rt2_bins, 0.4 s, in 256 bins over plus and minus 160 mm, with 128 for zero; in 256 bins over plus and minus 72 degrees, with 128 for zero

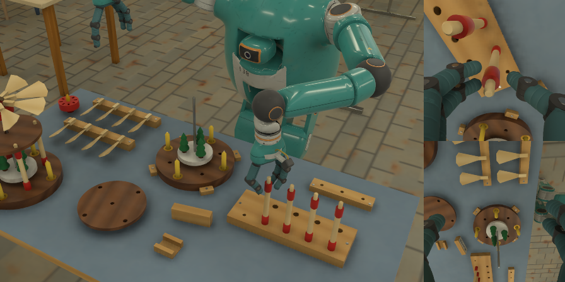R 470 -310 1140, -1 4 -100, -100 -5 0, 115, tips 0 -67 146, 12 65 146, -12 65 147. L 589 264 919, -5 4 -100, 89 -46 -6, 28, tips 0 23 145, 12 -22 147, -12 -22 147. Base. Camera 1420 624 1709, -68 -43 -59, -53 85 0

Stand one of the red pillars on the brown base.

0 128 128 128 128 128 128 21 128 128 128 128 128 128 128 128 128 128 128 128 128 128 128 222 128 124 128 128 132 128 128 133 128 128 128 128
